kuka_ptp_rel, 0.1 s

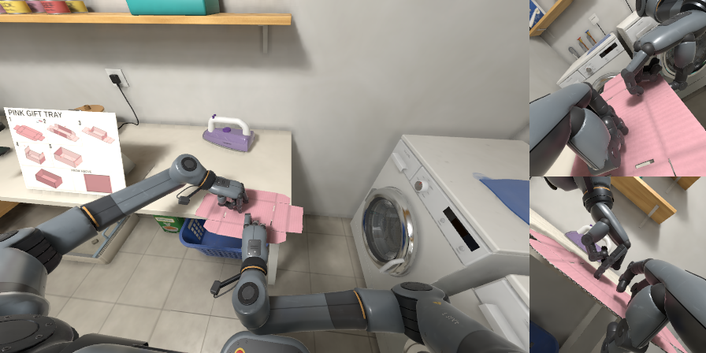R joints 33 23 -92 108 -46 -92 99, 422 82 -2, 64 6 -76, 76 6 65, 29, tips 17 15 108, 27 77 109, 6 44 75, -13 40 67. L joints 30 63 -43 92 -64 58 106, 496 141 15, 0 -22 -98, -10 97 -22, 0, tips 24 -44 81, 24 -49 124, 6 -44 75, -13 -40 67. Torso joints 577. Base. Camera 131 9 536, 71 8 -70, 11 -99 0

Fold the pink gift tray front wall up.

R: PTP_REL {A1 0.26, A2 -0.04, A3 0.68, A4 1.06, A5 0.44, A6 -0.37, A7 -1.21}
R: GRIP(28.4)
L: PTP_REL {A1 0.38, A2 -0.18, A3 -0.19, A4 -0.46, A5 0.12, A6 0.78, A7 0.04}
